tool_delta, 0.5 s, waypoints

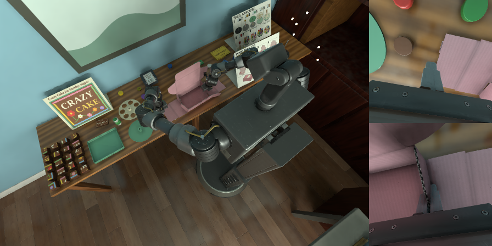R 99 1202 848, -20 93 30, 82 0 57, 3. L -248 1168 607, -2 100 -1, 83 2 56, 0. Base. Camera 1219, -5 91 41, 100 6 0

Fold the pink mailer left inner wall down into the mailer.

R497500508500499500502 L504501502500500500500
